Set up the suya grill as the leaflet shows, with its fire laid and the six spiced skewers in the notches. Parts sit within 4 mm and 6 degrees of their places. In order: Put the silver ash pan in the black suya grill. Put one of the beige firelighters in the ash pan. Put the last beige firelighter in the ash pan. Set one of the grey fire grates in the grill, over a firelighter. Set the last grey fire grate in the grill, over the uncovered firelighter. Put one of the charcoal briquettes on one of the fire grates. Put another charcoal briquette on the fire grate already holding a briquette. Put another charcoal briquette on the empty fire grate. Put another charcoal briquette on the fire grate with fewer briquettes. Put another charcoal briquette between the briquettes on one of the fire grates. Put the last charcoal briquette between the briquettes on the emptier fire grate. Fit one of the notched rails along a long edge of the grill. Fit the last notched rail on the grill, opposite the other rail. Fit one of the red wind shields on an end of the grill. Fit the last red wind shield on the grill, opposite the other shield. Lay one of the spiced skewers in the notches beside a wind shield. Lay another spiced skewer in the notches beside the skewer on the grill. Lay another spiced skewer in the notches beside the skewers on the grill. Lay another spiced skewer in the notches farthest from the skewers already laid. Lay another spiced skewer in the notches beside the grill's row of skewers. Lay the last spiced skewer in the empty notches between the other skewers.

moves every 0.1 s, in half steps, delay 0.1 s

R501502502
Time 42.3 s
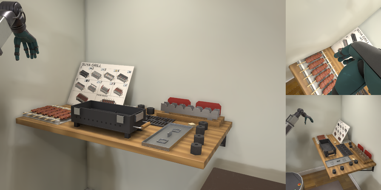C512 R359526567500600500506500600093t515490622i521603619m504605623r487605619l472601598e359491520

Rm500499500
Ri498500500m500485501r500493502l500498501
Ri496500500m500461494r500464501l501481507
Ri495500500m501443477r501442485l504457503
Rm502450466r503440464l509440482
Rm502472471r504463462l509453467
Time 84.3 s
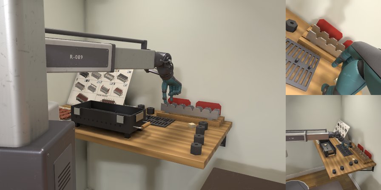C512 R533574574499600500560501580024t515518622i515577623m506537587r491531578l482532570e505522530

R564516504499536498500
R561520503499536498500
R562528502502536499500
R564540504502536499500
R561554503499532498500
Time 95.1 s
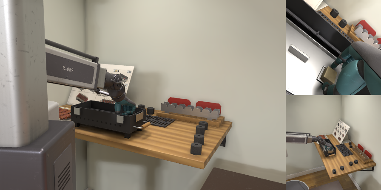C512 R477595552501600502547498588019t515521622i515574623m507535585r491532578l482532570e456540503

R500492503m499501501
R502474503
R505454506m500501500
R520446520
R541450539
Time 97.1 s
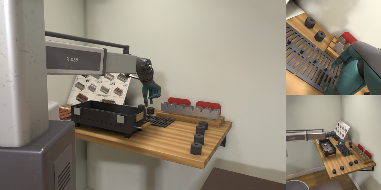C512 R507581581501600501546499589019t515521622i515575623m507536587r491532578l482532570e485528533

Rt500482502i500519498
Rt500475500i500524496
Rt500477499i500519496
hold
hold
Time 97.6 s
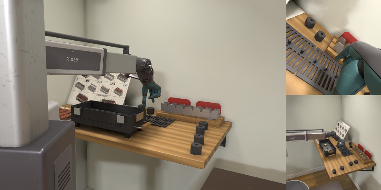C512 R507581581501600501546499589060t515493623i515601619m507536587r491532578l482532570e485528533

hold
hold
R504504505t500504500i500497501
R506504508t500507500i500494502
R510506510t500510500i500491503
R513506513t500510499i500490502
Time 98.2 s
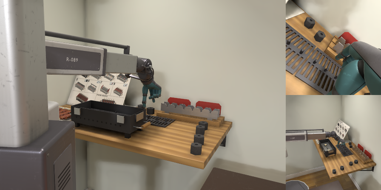C512 R508581582501600501546499589059t515494622i515600620m507536587r491532578l482532570e485528534

R513508513t500509497i500490496
R513508513t500510490i500490490
R513508513t501510487i501490485
R513508513t501510488i501490488
R511508511498500501500t501509492i501490493
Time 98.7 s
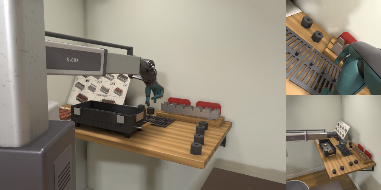C512 R512582585501600501546499589034t515511613i515583612m507536587r491532578l482532570e489530538

R511510511t501509495i501490498
R511512511t501510497i501494499
R511512511t501510498i501495499
R510512510t501504499i501495499
R509514511i500496500
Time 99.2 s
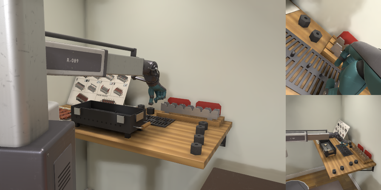C512 R515585588501600500546500589013t517526604i517570605m507536587r491532578l482532570e492531541

R509514511t500501500
R510514510t500502500
R509516508t500501499i501497499m500500499
R509516508501500502500t500499500i500499500m499500500
R508516507t500501500i500501500
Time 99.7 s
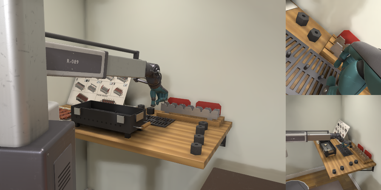C512 R517588591501600500546500589007t518529604i518566605m507536586r491532578l482532570e495534544

R508518507m500500501
R505518506t500501500i500501500
R505518506
R504520505
R505520503
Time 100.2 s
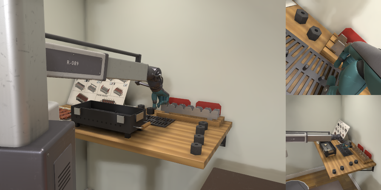C512 R519592593500600500546500589007t518529604i518566605m506536587r491532578l482532570e497538546

R504520502
R502520503
R501520502
R501520502
R501518502
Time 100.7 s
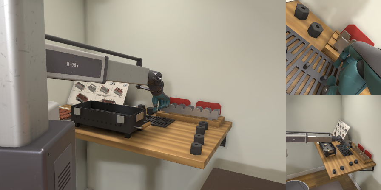C512 R520597594500600500546500589007t518529604i518566605m506536587r491532578l482532570e498542546

R500516500
R500512500
hold
hold
hold
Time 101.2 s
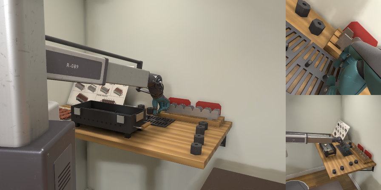C512 R520600594500600500546500589007t518529604i518566605m506536587r491532578l482532570e498545546

R500504500
R500506500
R499510498
R499512498499500498500
R500514500
R500514500
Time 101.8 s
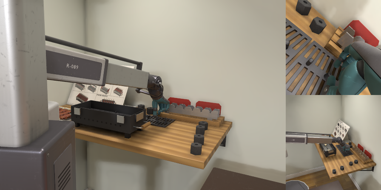C512 R520602593501600500546500589007t518529604i518566605m506536587r491532578l482532570e498546546

R500514500
R500514500
R500514500
R500512500
R500512500
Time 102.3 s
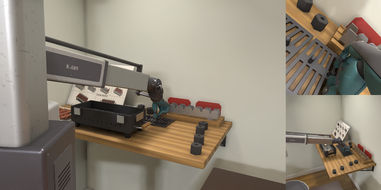C512 R520605593501600500546500589007t518529604i518566605m506536587r491532578l482532570e498549546

R498514501
R498512501
R500510500
R500510500
R500510500
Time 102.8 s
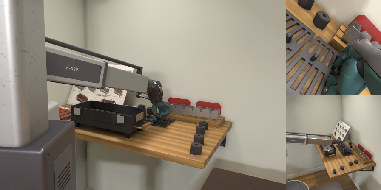C512 R520608593501600500546500589007t518529604i518566605m506536587r491532578l482532570e498552547

R500508500
R500510500
R500502500
Ri499500501
hold
hold
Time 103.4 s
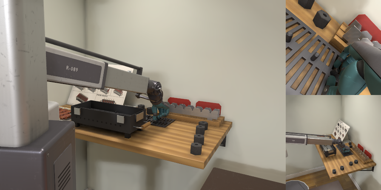C512 R520608593501600500546500589007t518529604i518566605m506536587r491532578l482532570e498552547

hold
hold
R500502500
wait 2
Rt500503500i501497499
Rt500505500i501495499
Ri501495499
Ri500495499
Ri500496499
Rt500502500i501496499
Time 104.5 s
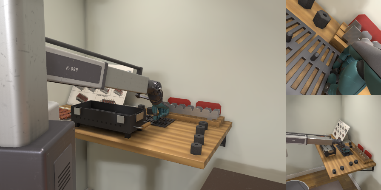C512 R520608593501600500546500589000t518534604i519560604m506536587r491532578l482532570e498552547

Rt500503500i501496499
Rt500501500i501496499
Rt501504498i501496498m500500499
Rt502514491i502488491m500498496r501499496l501499498
Rt503522484i504481483l501499496
Rt503524483i504480482m500498496r500499496l502499496
Rt504525481i505479481m500498496r500499496l502500496
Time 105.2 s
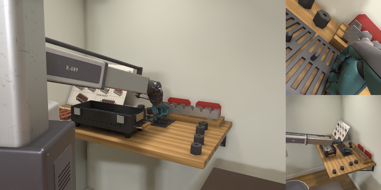C512 R520608593500600500546500589000t518537603i520556603m506535584r492531576l482531568e498552546

Rm500498496r500499496l501500496
Rm500499496r500499496l501499496
R501502502m500499496r500499496l500499496
Rm500499496r500499496l500500496
R501496502m500499496r500499496
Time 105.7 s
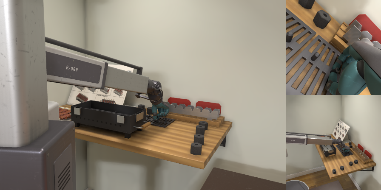C512 R520608593500600499545500589000t517538604i519556603m507533578r492530571l484530561e498552547

R501488502m500499496r500499496l500500498
R500470500m500500496r500500496l500500498
R499454498
R493436495t504525479i505479482m500500497r500500497
R487414490
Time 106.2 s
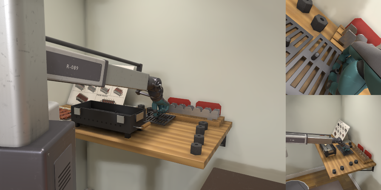C512 R520603593501600500546500589000t518538605i519555603m507532572r492529566l483531557e498547546

R477406480
R465414469503498500500
R454428457
R444444447502500499500
R435460439
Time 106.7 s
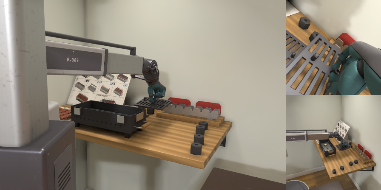C512 R513581586501600501545499589000t517538605i520555603m507532570r492529565l483531556e490528538

R430478436
R428488434501500502500
R427494433503500500500
R425498434
R427500435
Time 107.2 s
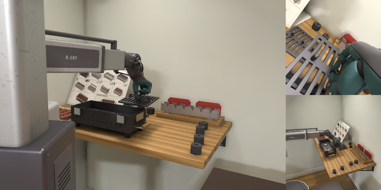C512 R494574569502600503545496589000t517538605i520555603m507532570r492529565l483531556e471523519

R435500439500500500500
R446504451
R463508466
R479512483t505525478m500501499r500500498
R493510495
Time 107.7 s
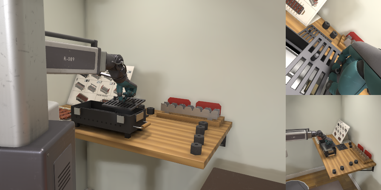C512 R478575554503600504545495589000t517538605i520555603m507532570r492529565l483531556e456524504

hold
hold
hold
R498500501498498501500
R496504501497498502500
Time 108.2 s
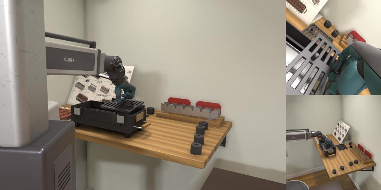C512 R477577553502600504545496589000t518538605i520555603m507532570r492528564l483531556e456525503

R497506500496498501500
R498508501
R500510500500500500500
R500510500
R499508498
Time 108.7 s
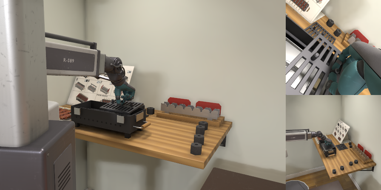C512 R476579553501600501544498590000t518538605i520555603m507532570r492528564l483531556e456526504

R498506497
R498506494
R497504492t504525477i505480483
R497504492
R498506497
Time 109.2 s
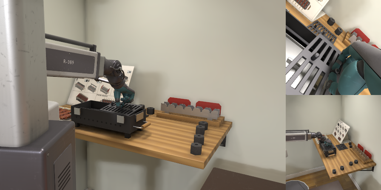C512 R476581552501600502544498590000t518538605i520555603m507532570r492528564l483531556e455528503

R499510498
R500510500
R502508499
R503508500
R503508500498500501500
